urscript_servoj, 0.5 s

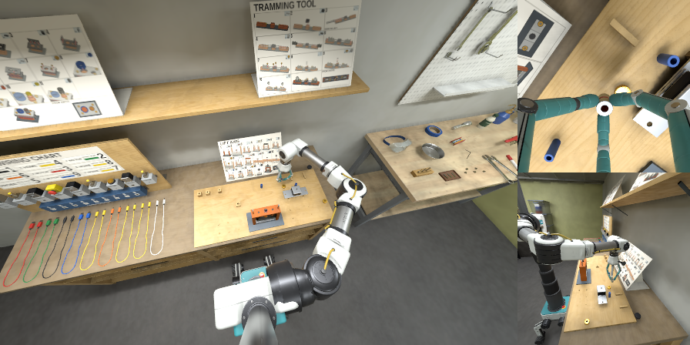R joints 79 50 -84 77 -97 85 18, 594 -294 83, 0 0 -100, -99 -15 0, 14, tips 0 -13 198, 12 7 199, -12 7 199. Torso joints 437. Base. Camera 52 -25 1089, 53 -11 -84, -21 -98 0
servoj([1.3717, 0.8741, -1.4738, 1.3376, -1.6949, 1.4789, 0.3096])
rq_move(234)
set_thumb([0.000, -0.013, 0.198])
set_index([0.012, 0.007, 0.199])
set_middle([-0.012, 0.007, 0.199])
set_torso([0.437])
set_base([0.000, 0.000, 0.0000])

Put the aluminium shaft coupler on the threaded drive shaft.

servoj([1.4732, 0.9499, -1.4629, 1.8098, -1.6295, 1.6093, 0.2725])
rq_move(255)
set_thumb([0.000, -0.003, 0.195])
set_index([-0.003, -0.002, 0.193])
set_middle([0.005, -0.003, 0.192])
set_torso([0.436])
